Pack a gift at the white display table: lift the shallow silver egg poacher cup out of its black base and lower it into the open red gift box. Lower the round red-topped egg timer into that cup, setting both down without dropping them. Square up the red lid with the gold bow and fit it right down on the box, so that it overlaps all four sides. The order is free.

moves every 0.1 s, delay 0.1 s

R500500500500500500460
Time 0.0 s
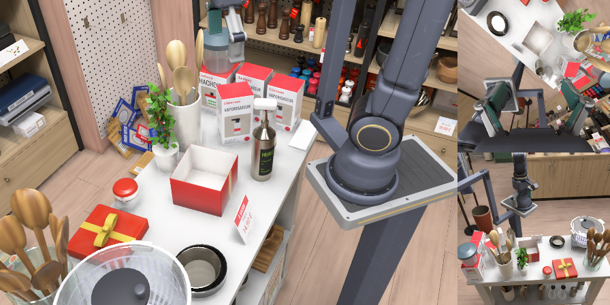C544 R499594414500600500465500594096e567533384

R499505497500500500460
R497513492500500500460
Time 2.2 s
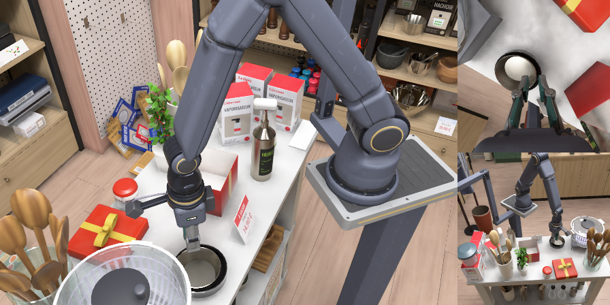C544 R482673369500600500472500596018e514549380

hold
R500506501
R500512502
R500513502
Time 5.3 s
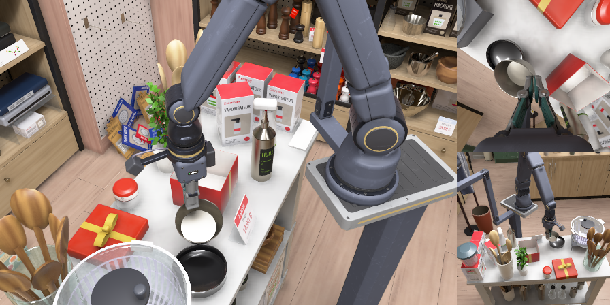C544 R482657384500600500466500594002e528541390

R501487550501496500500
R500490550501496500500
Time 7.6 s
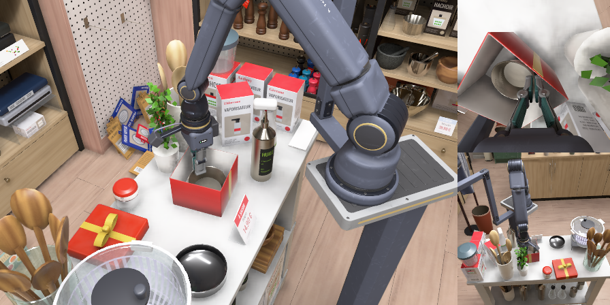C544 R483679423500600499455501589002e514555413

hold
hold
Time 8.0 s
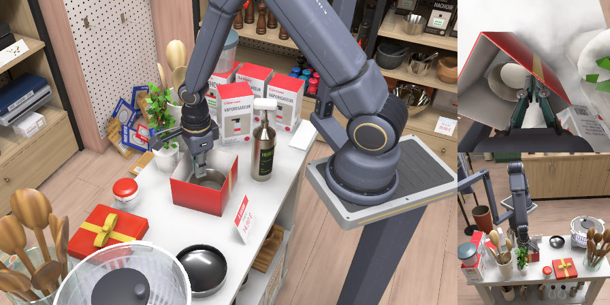C544 R483681423500600499455501589003e512556413

hold
hold
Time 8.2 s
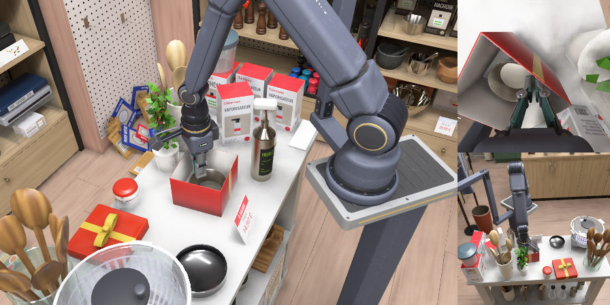C544 R483681423500600500456501590007e512556413

hold
R500500500
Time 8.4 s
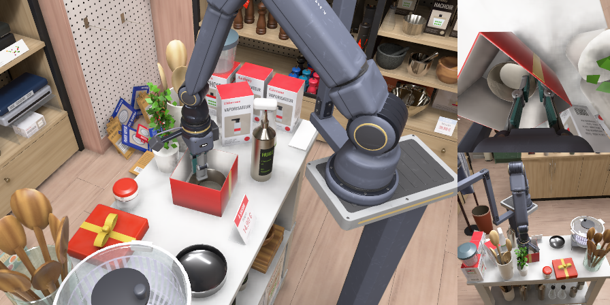C544 R483681423500600500455500590016e512556413

R500495500
R500487500
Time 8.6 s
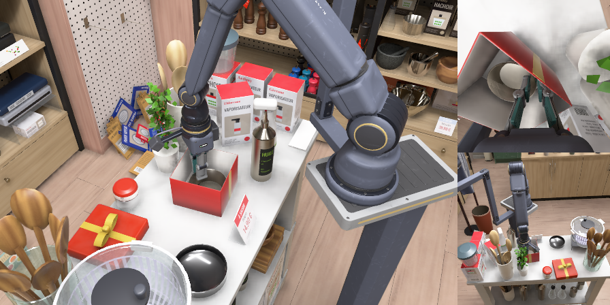C544 R483681423501600500455500590013e512556413

R500476500
R500466500
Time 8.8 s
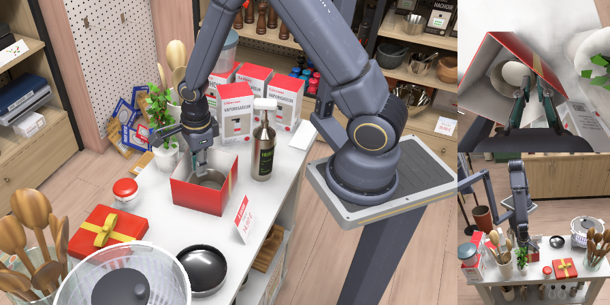C544 R483677423500600500455500589013e514555412

R500465500
R500473500
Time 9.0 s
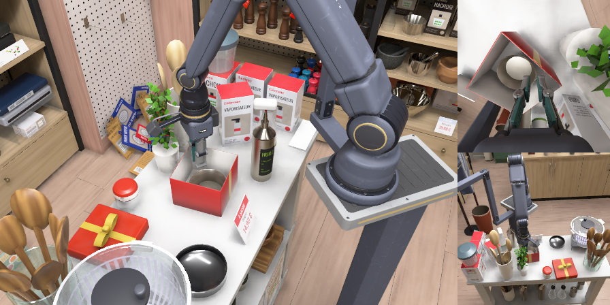C544 R483671423500600500455500589013e519550410

R499483500
hold
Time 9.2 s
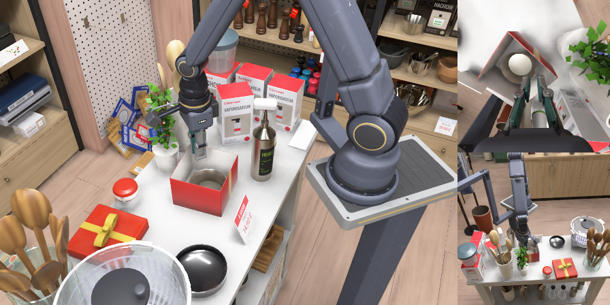C544 R483664423500600500455500589013e523547408

hold
hold
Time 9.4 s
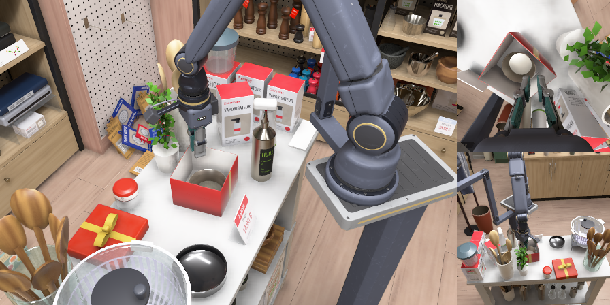C544 R483663423500600500455500590013e524546408

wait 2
R498496492500501500540
R494493482500501500540
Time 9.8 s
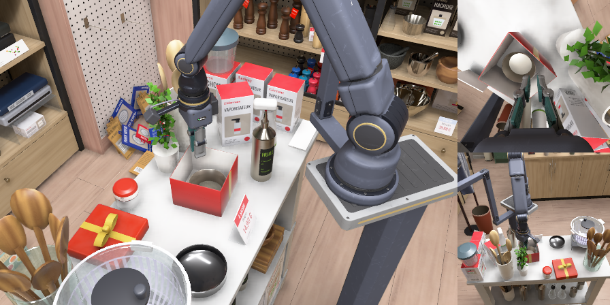C544 R483663423500600500455500590013e524546408

R486495469500501500540
R477499461500502500540
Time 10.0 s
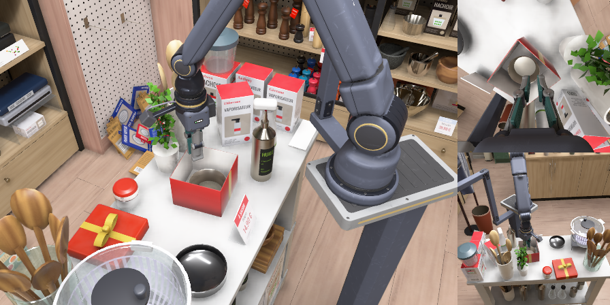C544 R481661418500600500456500590016e524545405

R466504463500503500540
R458507470499503500540
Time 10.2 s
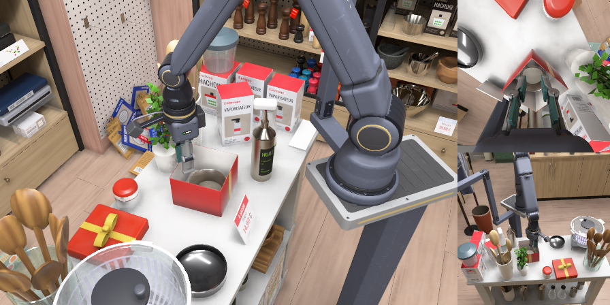C544 R475661409501600501458500591032e522545401

R453509482499503500535
R449511496500503501500
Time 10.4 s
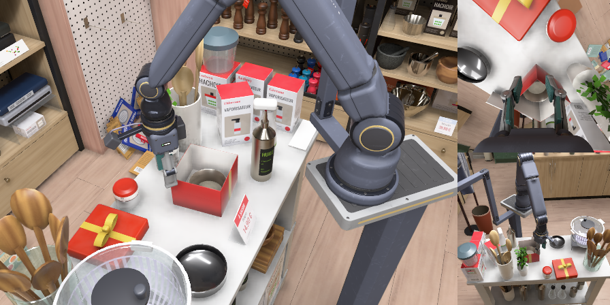C544 R465663403501600500460500592049e515549398

R451513508500503501500
R457514516499503501500
